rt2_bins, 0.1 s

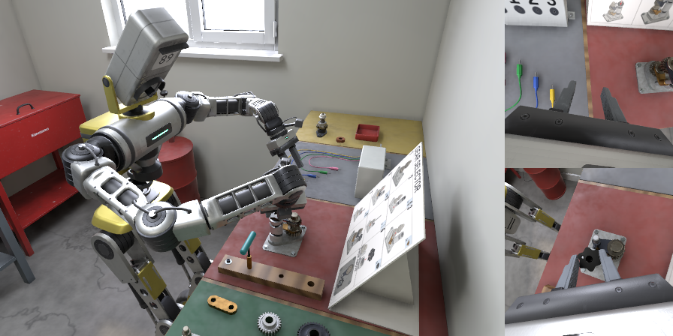R 488 -23 113, -32 48 -82, 84 54 -1, 37. L 458 243 105, 53 -12 -84, -21 -98 1, 46. Camera 744 -725 680, -36 79 -50, 91 40 -3

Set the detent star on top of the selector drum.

0 128 128 126 128 128 128 192 128 128 128 128 128 128 148
